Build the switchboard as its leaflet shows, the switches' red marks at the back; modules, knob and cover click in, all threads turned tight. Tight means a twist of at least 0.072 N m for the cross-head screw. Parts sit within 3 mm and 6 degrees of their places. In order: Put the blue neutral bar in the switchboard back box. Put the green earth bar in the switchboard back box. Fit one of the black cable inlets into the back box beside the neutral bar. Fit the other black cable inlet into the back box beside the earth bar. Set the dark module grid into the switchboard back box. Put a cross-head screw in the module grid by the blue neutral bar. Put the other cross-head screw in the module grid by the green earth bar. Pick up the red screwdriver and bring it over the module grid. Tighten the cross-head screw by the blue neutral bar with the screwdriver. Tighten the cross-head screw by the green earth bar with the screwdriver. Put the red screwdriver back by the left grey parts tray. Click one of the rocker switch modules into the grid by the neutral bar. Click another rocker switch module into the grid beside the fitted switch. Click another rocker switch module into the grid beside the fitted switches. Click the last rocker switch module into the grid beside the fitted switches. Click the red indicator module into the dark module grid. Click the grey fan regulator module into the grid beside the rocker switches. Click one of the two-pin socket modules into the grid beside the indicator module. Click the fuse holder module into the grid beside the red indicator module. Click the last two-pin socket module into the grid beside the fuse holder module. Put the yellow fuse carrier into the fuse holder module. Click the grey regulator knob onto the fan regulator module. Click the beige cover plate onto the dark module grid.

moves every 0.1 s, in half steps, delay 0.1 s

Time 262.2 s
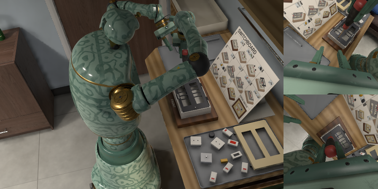C548 R527751531500600500600500499028e533701459 L517761562543574448423500436045e435734631

R498500501500388500500
R498498501500388500500
R499498498499388498500
R499500498499388498500
R497500499500388500500
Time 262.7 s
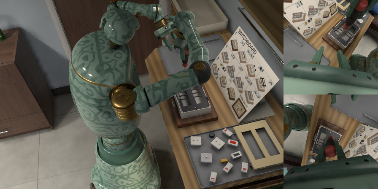C548 R528751531500600500551500586028e535713461 L517761562543574448423500436045e435734631

R498500501498388501500
R500500500499388498500e499524507
R500500500500388500500e499508503
R499498498500388500500e500500500
R497498499500388500500e500498500
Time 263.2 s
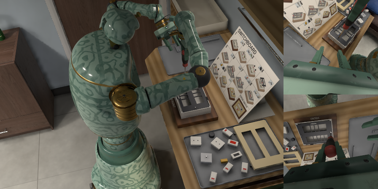C548 R528751531500600500451500587028e534718462 L517761562543574448423500436045e435734631

R499498498500388500500e501500502
R500498500500388500500e500500500
R500500500500386500500e500500500
R499500498499386498500e500500500
R499500498500388500500e501504502
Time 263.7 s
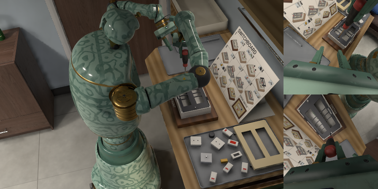C548 R528751531501600500400501502028e535718462 L517761562543574448423500436045e435734631

R500498500500388500500e500508504
R500498500498388501500
R497498499498386501500
R497498499500412500500
R500498500500458500500
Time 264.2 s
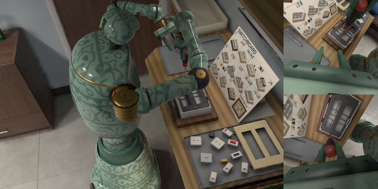C548 R528751531500600500443500418028e534724464 L517761562543574448423500436045e435734631

R500500500
hold
R497498499500500500500
R497502499
R497512499
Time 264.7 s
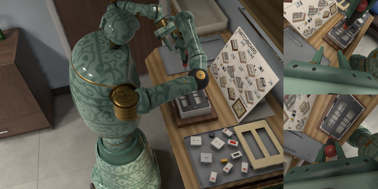C548 R528752531500600500447500415028e534724465 L517761562543574448423500436045e435734631

R497516499500524500500
R497516499500570500500
R499512498501602502500
R500510500499612503500
R500508500499614503500
